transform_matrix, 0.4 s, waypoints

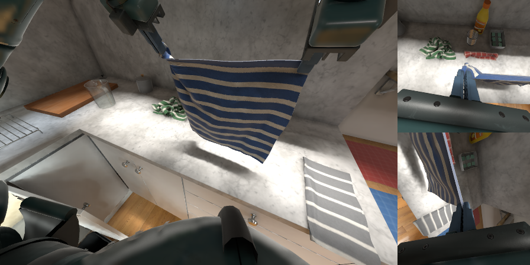R 410 -121 1290, 58 -20 -79, 77 -15 61, 2. L 489 203 1292, 60 -14 -79, -36 -93 -10, 4. Base. Head 12 42. Camera 111 17 1359, 73 15 -67, 21 -98 0
right matrix: 0.242 0.775 0.584 0.410 0.968 -0.150 -0.202 -0.121 -0.069 0.614 -0.786 1.290; gripper: 0.002
left matrix: 0.716 -0.357 0.600 0.489 -0.342 -0.929 -0.144 0.203 0.609 -0.103 -0.787 1.292; gripper: 0.004
base: 0.000 0.000 0.000
head: 0.209 0.733

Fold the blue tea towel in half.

right matrix: 0.242 0.775 0.584 0.411 0.968 -0.149 -0.204 -0.114 -0.071 0.614 -0.786 1.296; gripper: 0.000
left matrix: 0.715 -0.356 0.601 0.490 -0.344 -0.928 -0.141 0.208 0.608 -0.106 -0.787 1.280; gripper: 0.005
head: 0.211 0.733
